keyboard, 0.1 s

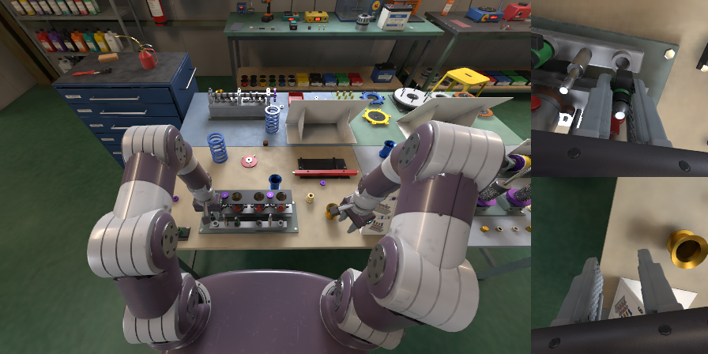R 288 668 310, 0 100 0, -41 0 91, 38. L -209 740 381, 0 100 -1, -100 0 -1, 20. Base. Head 0 52. Camera 1604, 0 79 61, 100 0 0

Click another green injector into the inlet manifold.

L> f1 s1 x20
